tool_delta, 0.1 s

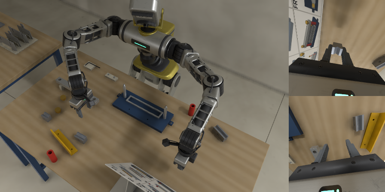R -281 1007 737, 0 100 0, -51 0 -86, 56. L 176 1007 461, 0 100 0, 53 0 85, 30. Base. Camera 1119, 1 77 64, 100 -1 0

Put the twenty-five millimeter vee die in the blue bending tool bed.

R500500500 L500500499500500500490 B500500502
